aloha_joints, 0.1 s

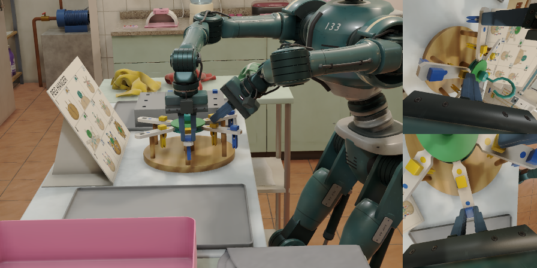R joints 94 9 -99 72 -84 85 -9, 512 -8 115, -1 -2 -100, -95 32 1, 17. L joints 93 13 -108 123 -149 70 3, 405 -86 131, 63 -43 -65, 53 -37 76, 0. Torso joints 383. Base. Camera 1038 1613 697, -31 -89 -32, -94 34 -3
[1.624, 0.228, -1.877, 2.149, -2.600, 1.214, 0.055, 0.00, 1.634, 0.162, -1.722, 1.259, -1.462, 1.477, -0.163, 0.15, 0.383, 0.000, 0.000, 0.000]

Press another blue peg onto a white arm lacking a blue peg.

[1.623, 0.228, -1.877, 2.149, -2.601, 1.214, 0.055, 0.00, 1.633, 0.149, -1.726, 1.247, -1.464, 1.484, -0.172, 0.29, 0.384, 0.000, 0.000, 0.000]
